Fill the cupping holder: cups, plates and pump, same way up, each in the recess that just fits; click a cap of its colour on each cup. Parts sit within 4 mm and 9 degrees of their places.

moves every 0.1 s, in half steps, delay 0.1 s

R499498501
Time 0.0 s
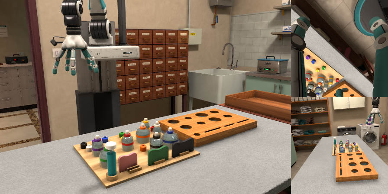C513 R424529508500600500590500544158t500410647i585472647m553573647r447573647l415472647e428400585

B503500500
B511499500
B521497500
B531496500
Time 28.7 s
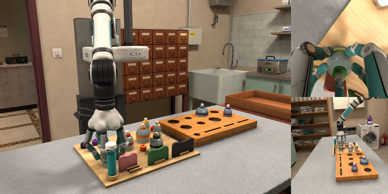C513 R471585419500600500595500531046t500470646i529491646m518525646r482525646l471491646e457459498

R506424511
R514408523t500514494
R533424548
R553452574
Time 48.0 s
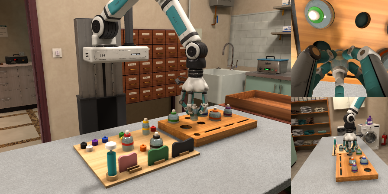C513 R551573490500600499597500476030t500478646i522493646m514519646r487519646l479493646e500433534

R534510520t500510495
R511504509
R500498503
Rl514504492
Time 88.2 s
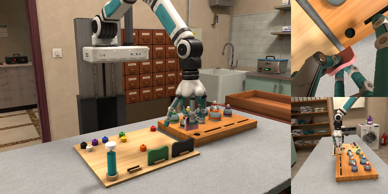C513 R543570455504600492555492417004t500489646i590471645m506508647r494508647l410471645e493441521

R577496562497500497500
R577498564
R577496564497500497500
R579498563497502497500
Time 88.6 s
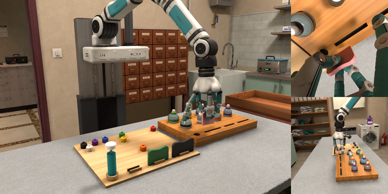C513 R559570467505599490555489417004t500489646i590471645m506508647r494508647l410471645e501441528

R579498563499502496500
R576500563497500497500
R565506552497500497500
R549512541
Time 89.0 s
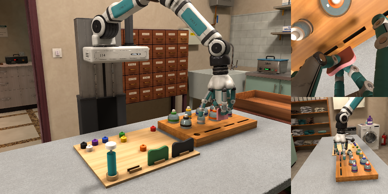C513 R577570481507599488554487417004t500489646i590471645m506508647r494508647l410471645e510444536

R525510523
R507500507i499500500m490481486l501500500
hold
R496496501
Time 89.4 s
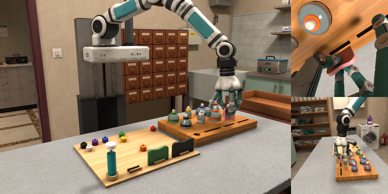C513 R586572488507599488554486417004t500489646i590471645m506507647r494508647l411471645e513447539

hold
hold
R497516500500502494500
R499532499502502490500
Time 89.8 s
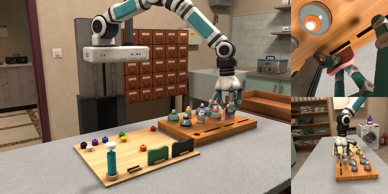C513 R587573488508599488554485417004t500489646i589471645m506507647r494508647l411471645e513447539

R496530499
R497516500
R496506504
R496500507
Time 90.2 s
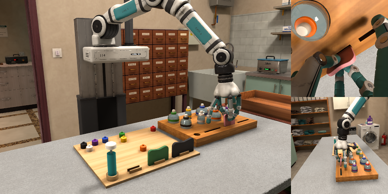C513 R586579488511599488552484416004t500489646i589471645m506507646r494508647l411471645e514450538

R494502506504500501500
R497502503507500504500
R499502496513500507500
R503504492517500511500
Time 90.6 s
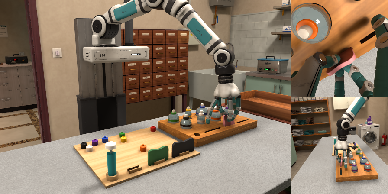C513 R586579489510599491553487416004t500489646i589471645m506507646r495508647l411471645e514451537

R503510492517500511500
R501512496513500507500
hold
R497498500r511482486
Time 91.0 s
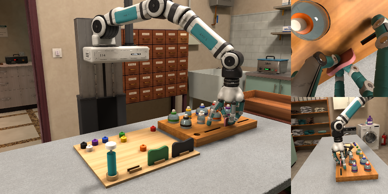C513 R587582487502600502553501415004t500489646i589471645m506507646r495508647l411471645e515462534

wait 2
Rt500516490m492485490r508486490
Rt500506497m497495497r503495497
Rt500499500m500501500r500501500
hold
Rt500499499m500500499r500500499
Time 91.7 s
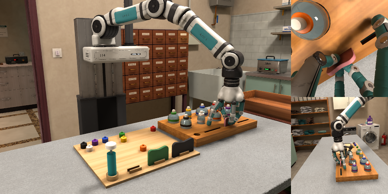C513 R587582487502600503553501415007t500487647i589471645m507508647r494509647l411471645e515462534

Rm501500499r500500499
Rt500497500i503499499m502502500r498502500l497499499
Rt500493500i510497495m504506500r495506500l490497495
Rt500490500i515495491m504508500r494507500l487496493
Rt500494500i514495491l487496492
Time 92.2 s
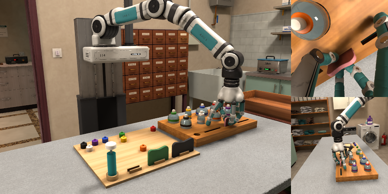C513 R587582487502600503553501415016t500482646i595469643m510512646r491512647l406470642e515463534

Rt500498500i512496491l488496492
Ri510497492r499502500l490496492
Rl492497493
Rl494498495
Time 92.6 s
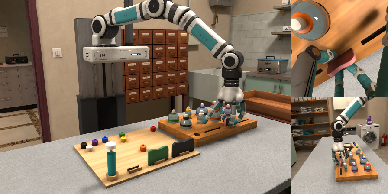C513 R587582487502600503553501415026t500478646i609464632m512517646r487517647l392465633e515463534

Ri502499498
hold
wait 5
R496470501
R492444497
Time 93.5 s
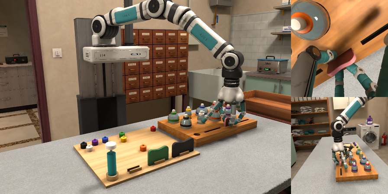C513 R587582487502600503553501415027t500478646i612463629m512517646r487517647l387463629e515463534

R473438481
R452450463
R434468447
R423486438499498501500
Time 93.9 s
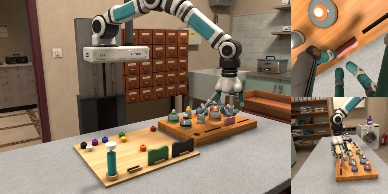C513 R583572484503600502553501415027t500478646i612463629m512517646r487517647l387463629e511452533

R420496436
R421498437
R420496436499500501500
R420496436
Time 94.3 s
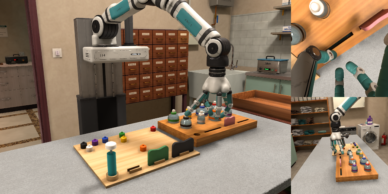C513 R565569469502600502554501416027t500478646i612463629m512517646r487517647l387463629e503448526

R420498436499500501500
R420500436
R420498436499498501500
R420498436
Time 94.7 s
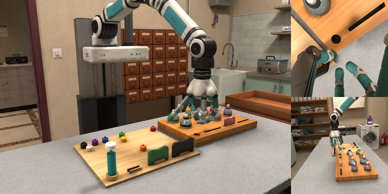C513 R548569454501600501554500416027t500478646i612463629m512517646r487517647l387463629e495447518

R421498437499500501500
R421498437
R419496437499500501500
R420498436
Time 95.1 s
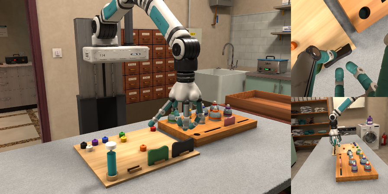C513 R531569439501600501555500416027t500478646i612463629m512517646r487517647l387463629e486450512

R421504437499498501500
R424512440
R441524454
R461530471
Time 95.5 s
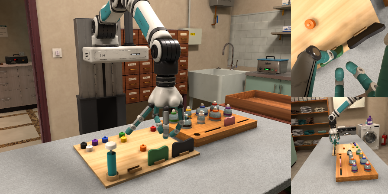C513 R516570427500600500555500417027t500478646i612463629m512517646r487517647l387463629e478456505

R482520487
R494506497
hold
hold
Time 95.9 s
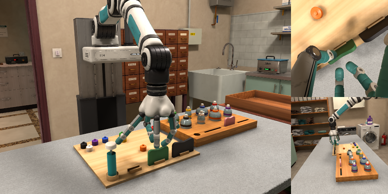C513 R509575421500600500555500417027t500478646i612463629m512517646r487517647l387463629e476461503

R499518501
R499536501
R499542501
R499532501
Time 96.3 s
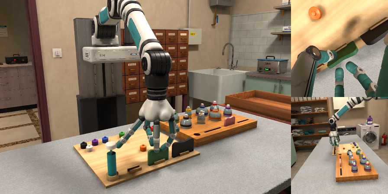C513 R509580421500600500555500417027t500478646i612463629m512517646r487517647l387463629e476464502

R497518503
hold
hold
Rt500501500m499499500r501499500
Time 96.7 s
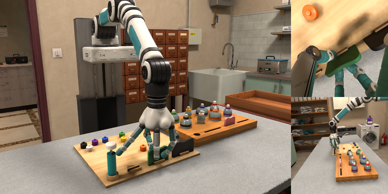C513 R509585421500600500555500417027t500478646i612463629m512517646r487517647l387463629e476468501

R499498501t500504500m497496500r503496500
hold
Rt500504500m497496500r503496500
Rt500504501m497496500r503496500
Rt500504501m497496500r503496500
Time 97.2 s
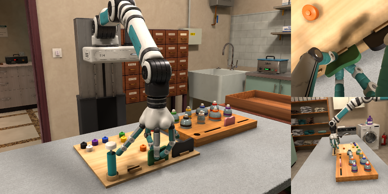C513 R509585421500600500555500417018t500482646i612463629m510514647r490513647l387463629e476468501

Rt500505500m497496500r503496500
Rt500506500m497495500r504495500
Rt500506500m497495500r504495500
Rt500501499m498498499r502498499
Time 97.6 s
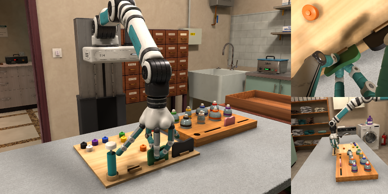C513 R509585421500600500555500417009t500487647i612463629m507510647r493510648l387463629e476468501

Rt500509493i498501502m494492493r506492493l502500502
Rt500518487i494502505m489486488r510486488l505501504
R499496501t500523484m487483485r513483485l507502506
R499476501i494502505l506502505
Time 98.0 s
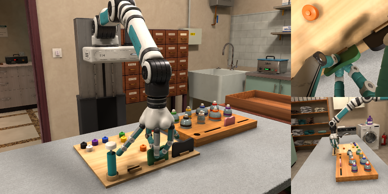C513 R509585421500600500555500417005t500489646i611464631m506508647r494508647l389464631e476468501

R497454503i494502505l506502505
R500424503i494502505l506502505
R506406509i494502504l506502505
R528412526497500500500i494502504l506502504
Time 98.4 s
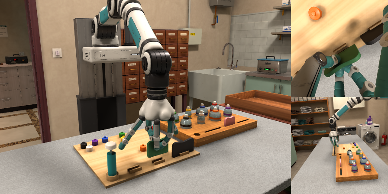C513 R509578421500600500555500417004t500489646i604466636m506508646r494508646l395466636e476461503

R550436546i494502504l502501502
R567462560499500499500i493502504
R574482564497500497500l502501501
R576492566
